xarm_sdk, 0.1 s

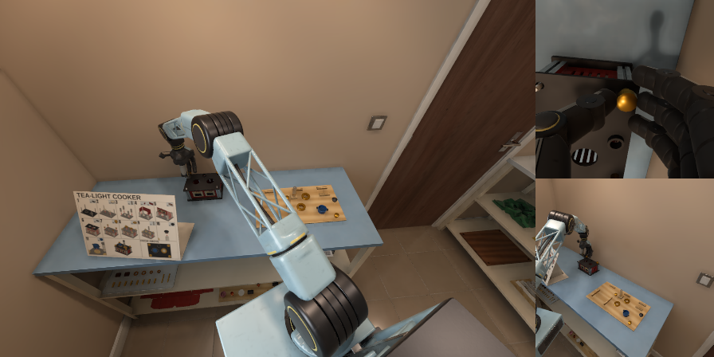R 941 173 997, 5 -2 -100, 94 -33 6, 20, tips 0 -20 176, 30 16 177, 0 22 179, -30 16 178. Base. Camera 13 166 1756, 63 -33 -70, -46 -89 0
arm.set_servo_cartesian([940.8, 173.5, 997.1, 176.8, 0.0, 70.8])
arm.set_gripper_position(109)
arm.move_thumb(0.0, -20.4, 176.2)
arm.move_index(30.3, 15.5, 177.4)
arm.move_middle(0.0, 22.4, 179.2)
arm.move_ring(-30.3, 15.5, 177.6)
base.move(0.0, 0.0, 0.0)

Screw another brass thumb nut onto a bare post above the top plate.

arm.set_servo_cartesian([940.8, 174.7, 997.4, 176.7, 0.0, 49.5])
arm.set_gripper_position(27)
arm.move_thumb(0.0, -17.1, 175.2)
arm.move_index(30.3, 15.2, 177.3)
arm.move_middle(0.0, 14.1, 176.7)
arm.move_ring(-30.3, 14.8, 177.6)
base.move(0.1, 0.0, 0.0)
